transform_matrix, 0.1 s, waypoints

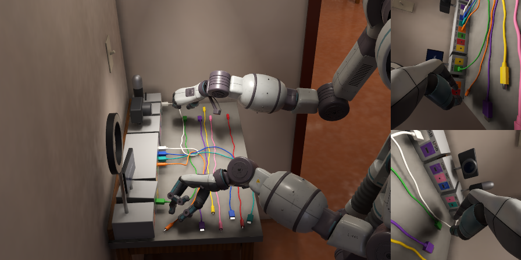R 747 -303 76, 26 -60 -76, 96 25 13, 8, tips 21 38 153, 24 78 155, 9 54 93. L 630 287 61, 45 57 -69, -86 48 -18, 7, tips 21 -38 153, 24 -77 155, 9 -54 93. Base. Camera 327 1274 1084, 19 -80 -57, -98 -21 -4
right matrix: -0.107 0.961 0.256 0.747 0.759 0.245 -0.603 -0.303 -0.642 0.129 -0.756 0.076; gripper: 0.008; thumb: 0.021 0.038 0.153; index: 0.024 0.078 0.155; middle: 0.009 0.054 0.093
left matrix: -0.229 -0.861 0.454 0.630 -0.672 0.477 0.566 0.287 -0.704 -0.176 -0.688 0.061; gripper: 0.007; thumb: 0.021 -0.038 0.153; index: 0.024 -0.077 0.155; middle: 0.009 -0.054 0.093
base: 0.000 0.000 0.000

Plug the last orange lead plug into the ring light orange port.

right matrix: -0.114 0.960 0.255 0.748 0.761 0.249 -0.599 -0.304 -0.638 0.126 -0.759 0.077
left matrix: -0.125 -0.878 0.462 0.651 -0.559 0.447 0.698 0.290 -0.819 -0.171 -0.547 0.031; thumb: 0.021 -0.040 0.153
